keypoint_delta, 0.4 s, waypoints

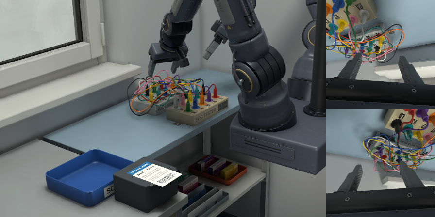R 142 527 1875, -57 81 11, -19 0 -98, 70. L -21 526 1675, -23 81 54, -92 0 -39, 70. Base. Camera 707, -1 36 93, 100 3 0

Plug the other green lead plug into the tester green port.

done
